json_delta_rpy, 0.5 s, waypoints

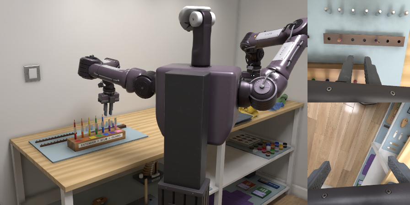R 489 -150 280, 0 0 -100, 0 100 0, 110. L 389 619 129, 8 13 -99, 86 -50 0, 20. Base. Camera -1082 -291 621, 89 38 -24, 39 -92 0

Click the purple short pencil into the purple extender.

{"right": {"position": {"x": 1.5, "y": 0.2, "z": -1.0}, "rotation": {"roll": 0.0, "pitch": 0.1, "yaw": 0.0}}, "left": {"position": {"x": 57.9, "y": 3.0, "z": -37.2}, "rotation": {"roll": -0.1, "pitch": -0.1, "yaw": -2.9}}, "base": {"forward": 0.2, "left": 0.0, "turn_left": 0.0}}
